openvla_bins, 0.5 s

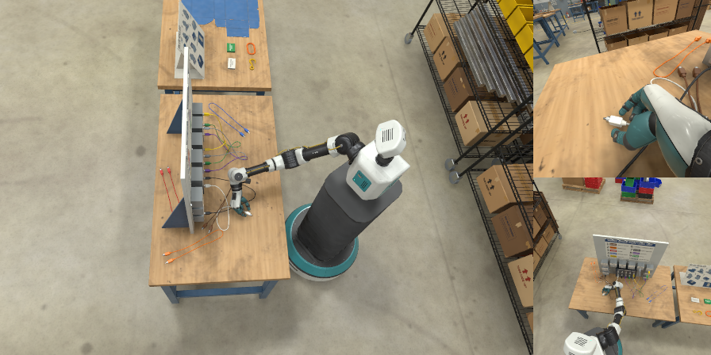R -111 191 2094, 52 65 56, -47 76 -45, 15, tips 14 26 124, 15 69 126, 7 43 74, -10 40 66, -21 39 59. Base. Camera 1968, 12 -45 -88

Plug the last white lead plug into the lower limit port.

128 129 129 128 128 128 20 129 131 128 128 123 128 128 128 128 128 128 128 128 128 128 128 128 128
